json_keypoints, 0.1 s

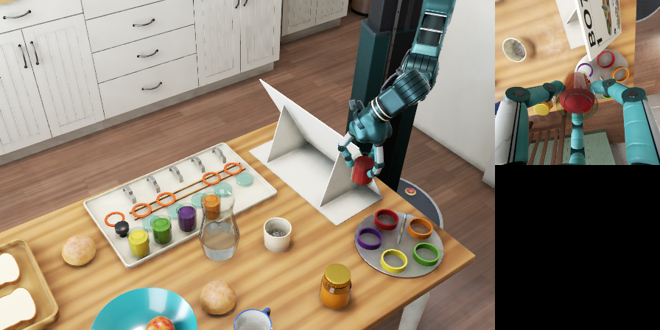R 493 -405 263, 0 0 -100, 43 90 0, 49, tips 0 -33 152, 28 16 151, -29 17 152. Base. Camera 1428 -970 1155, -73 20 -65, 27 96 0
{"arm": {"points": [492.9, -405.8, 382.6, 477.8, -436.3, 262.6, 507.6, -374.5, 262.7], "thumb": [0.0, -32.6, 151.6], "index": [27.7, 16.0, 151.4], "middle": [-28.8, 16.6, 151.7]}, "base": [0.0, 0.0, 0.000]}

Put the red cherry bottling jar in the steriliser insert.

{"arm": {"points": [497.5, -370.9, 342.5, 483.9, -393.9, 222.4, 510.7, -347.0, 222.6], "thumb": [0.0, -3.6, 137.7], "index": [-3.3, -3.0, 134.4], "middle": [4.3, -8.4, 130.6]}}
